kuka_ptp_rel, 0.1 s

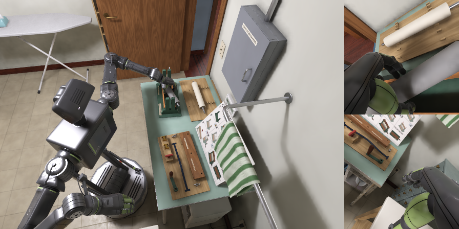R joints 94 82 -57 130 -76 82 -162, 340 -258 292, 1 0 -100, 82 57 1, 96, tips 15 -12 123, 21 106 124, 4 106 125, -13 107 122, -28 104 102. L joints 84 121 -94 118 58 -55 56, 264 601 98, 1 0 -100, -68 -73 0, 56, tips 15 -11 124, 24 -82 125, 6 -82 125, -10 -40 66, -21 -39 59. Torso joints 449. Base. Camera 595 -357 1212, -17 56 -81, 94 34 3

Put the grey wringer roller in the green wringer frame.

L: GRIP(45.0)
L: SET_thumb({thumb_x 0.0, thumb_y -1.4, thumb_z 0.0})
L: SET_index({index_x 0.4, index_y 1.3, index_z 0.0})
L: SET_middle({middle_x 0.0, middle_y 1.7, middle_z 0.0})
